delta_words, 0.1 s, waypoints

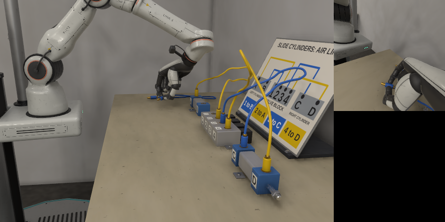R -14 300 1180, -23 96 -13, -52 -1 85, 0, tips 25 51 154, 26 80 156, 9 64 89, -14 61 79, -31 60 72. Base. Camera 332, 0 28 96, 100 0 0

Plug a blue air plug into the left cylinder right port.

R left 7 up 3 near 24 tipaway 1 cw 1 tipright 2t503520489i504482489m500500500r500500500l501499501 B500500500
